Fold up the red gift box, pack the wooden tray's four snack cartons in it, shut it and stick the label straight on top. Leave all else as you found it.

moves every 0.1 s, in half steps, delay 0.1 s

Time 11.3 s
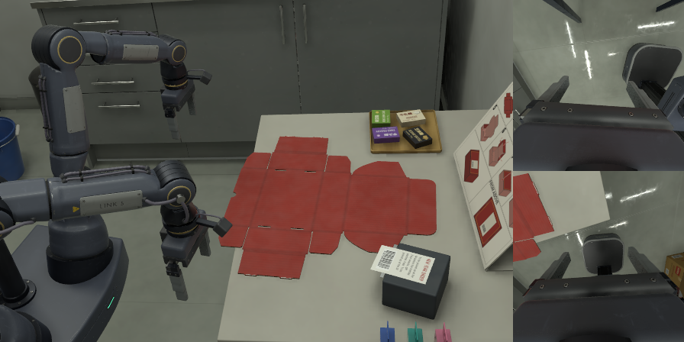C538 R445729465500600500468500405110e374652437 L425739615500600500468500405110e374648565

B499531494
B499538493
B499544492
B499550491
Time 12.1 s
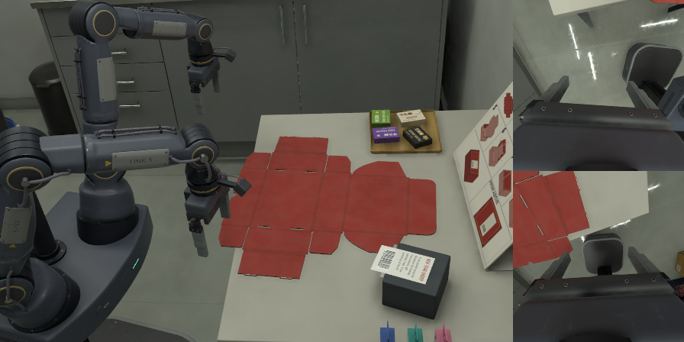C538 R454729495500600500464500407110e381652467 L442739646500600500464500407110e387648596

B498572487
B498573487
B498577486
B499577486
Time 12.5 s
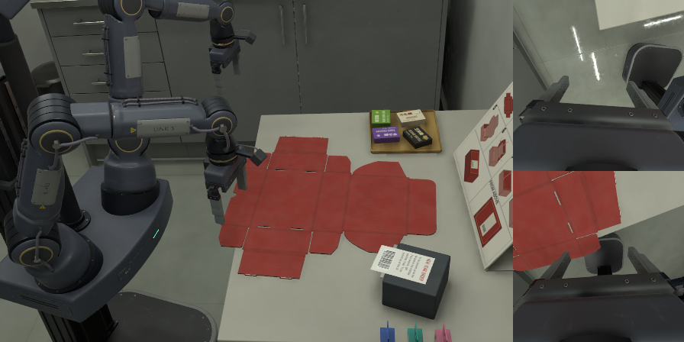C538 R463729519500600500461500408110e389652494 L456739671500600500460500408110e400648622

B498576487
B498576486
B498573487
B499571487
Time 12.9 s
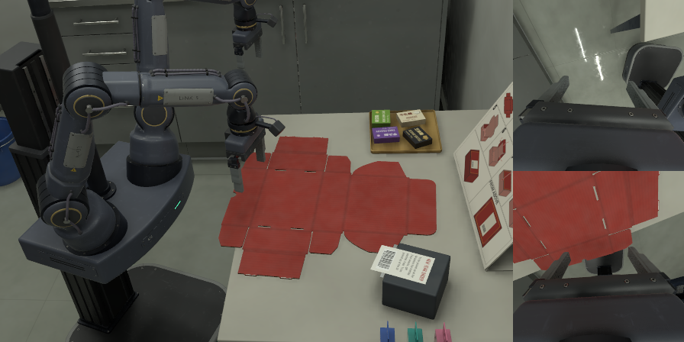C538 R473729544500600500457500410110e398652522 L473739696500600500457500410110e414648649

B499567488
B498565488
B498558489
L495496497 B498554490
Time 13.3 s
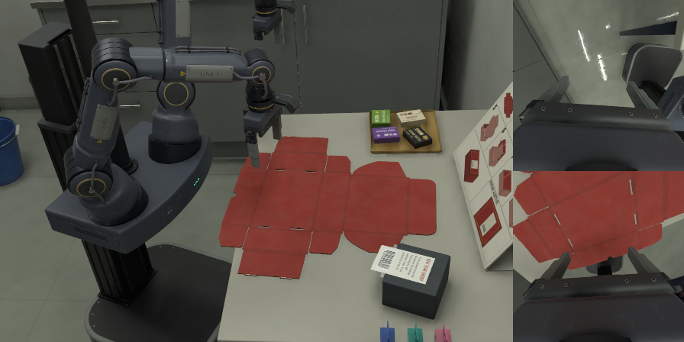C538 R483729566500600500454500411110e407652546 L488739717500600500454500411110e428648673

B499548491
B499541493
B499535494
B499527495
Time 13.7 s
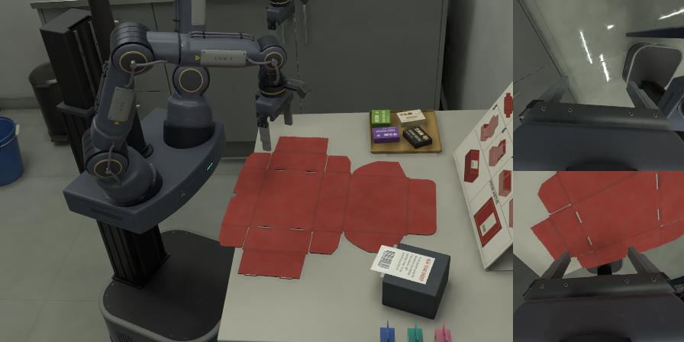C538 R490729580500600500452500412110e414652564 L498739731500600500452500412110e438648690

B500519497
B500512498
hold
hold
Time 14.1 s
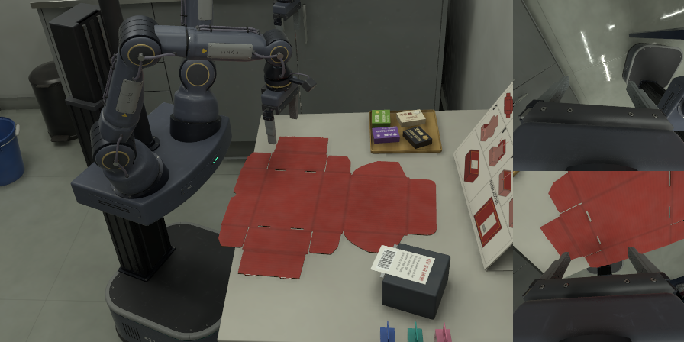C538 R493729586500600500451500413110e418652571 L503739737500600500451500413110e443648697

hold
hold
hold
R492500490 L496498467500498500500
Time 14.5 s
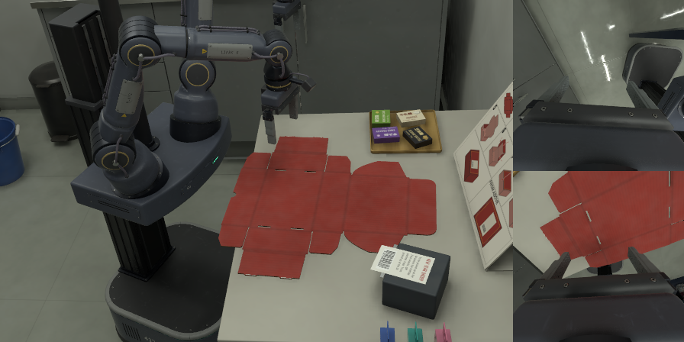C538 R493729585500600500451500413110e418652571 L502739737500600500451500413110e443648697

R485502479500498500494 L495498434500496500500
R478502466501496498500 L495498404500496500500
R476504462503494499490 L494500394500494500500
R475504457503494499500 L494500386500494500500
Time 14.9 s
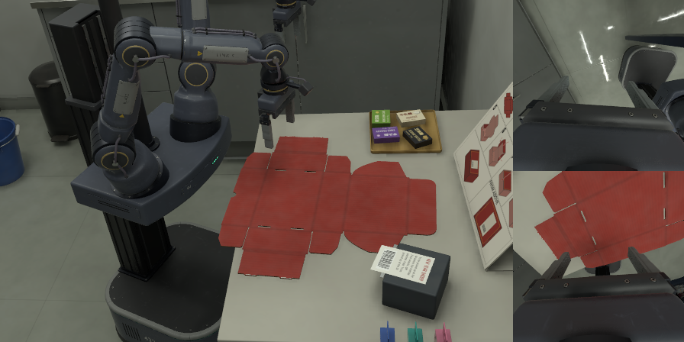C538 R490730581501600500453501412110e416652569 L502739723500600500453500412110e437647697

R471506455503494499493 L494498386498494499500
R472504453501494498500 L494498386498494499500
R470506454500494500496 L492500385500494500500
R470506454500494500500 L492500385500494500500
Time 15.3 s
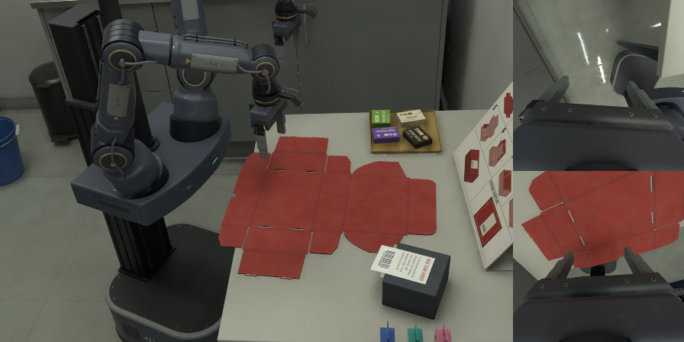C538 R486731573501600502456502410096e410650565 L501739703500600500457500410110e430647699

R472504453501494498496 L494500389497494501500
R472504453503492499500 L494500389497494501500
R471506455503492499495 L494500386499494502500
R471506455502494501500 L493500384500494500500
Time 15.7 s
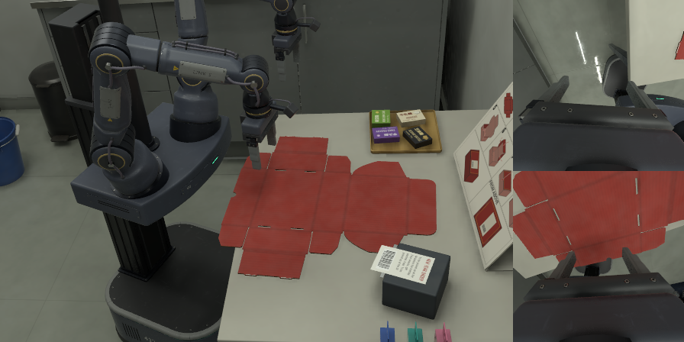C538 R480732562501600503461503408083e405650561 L500739677500600500461500408110e433648700

R471504455500494500496 L494500386498494499497
R471504452500494500500 L494500386498494499500
R471504455501494498496 L495500387498494499500
R471506455501494498500 L496500386498494499500
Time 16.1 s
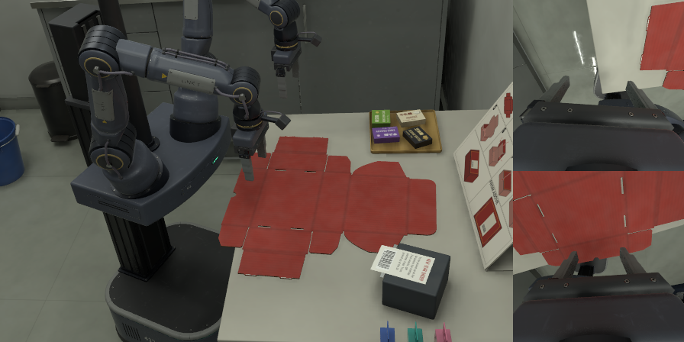C538 R474734553501600504465504406075e400649558 L499739654500600501465501406107e442648698

R472508453503494499496 L496500386498494499500
R472506453502494501500 L494500389499494502500
R471506455500494500496 L494500386499494502500
R471508455501494498500 L494500386498494499500
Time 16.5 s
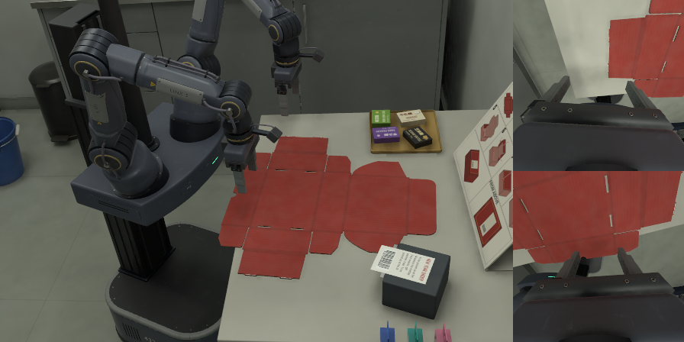C538 R469735543501600505470505405067e396650555 L499740630500600500469500405107e457649691

R471508455501494498496 L493500391498494499500
R473510456503494499500 L494502389498494499500
R472510457502494501496 L497502389500494500500
R473514456500494500500 L494502386500494500500
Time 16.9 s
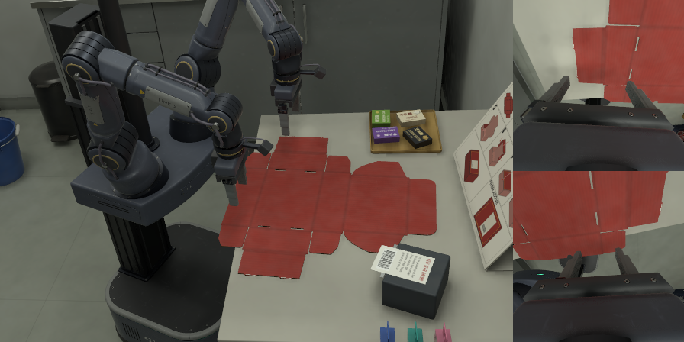C538 R463737534502600507474507404059e393650553 L498740607500600500473500404107e469652677

R474514458500494500500 L494502386498494499500
R477514465501494498500 L494504389498494499500e532534412
R481512470501496498496 L497504393498494499500
R486510477500496500500 L497502412500494500497
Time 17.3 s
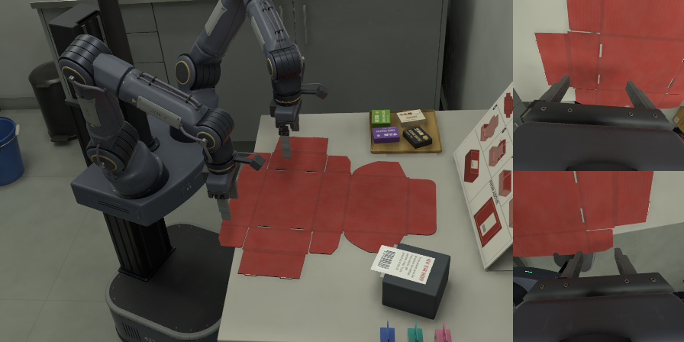C538 R459740525502600508478508403055e392651551 L497741584500600501477500403107e477658658

R489506484 L495500434
R493502491500498500500 L497500466498498499500
R497500498 L499500490498500499497
hold
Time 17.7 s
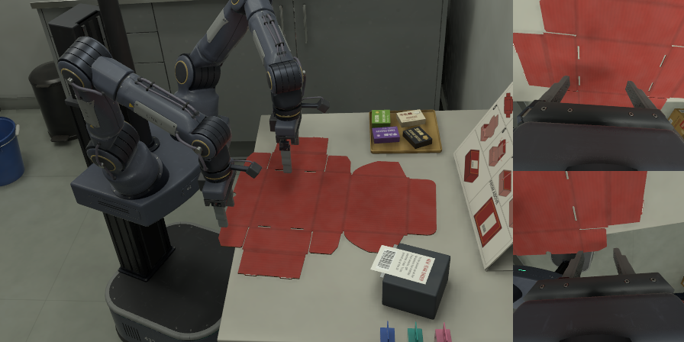C538 R457742522502600508480508402055e392651550 L497741572500600500480500402105e479663646

hold
L499498502
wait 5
R498498503 L498498503
hold
hold
hold
R499502502 L501504503
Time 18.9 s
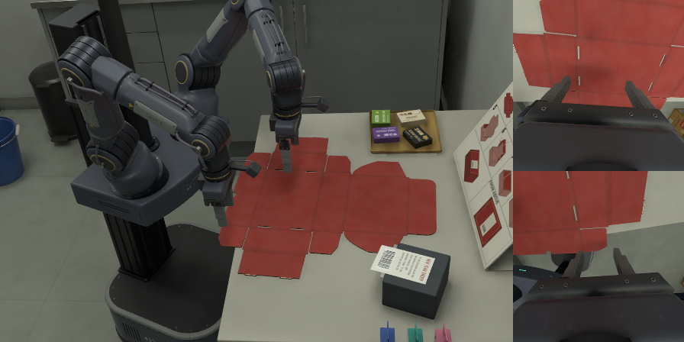C538 R457742522502600508480508402055e392651550 L496741572500600500479500402104e479663646

R499516502e503518499 L501516503e503520499
R499534502e503536499 L499534502e503538499
R499546502e503546499 L499546502e503548499
R499546502e504544500 L499548502e501546498
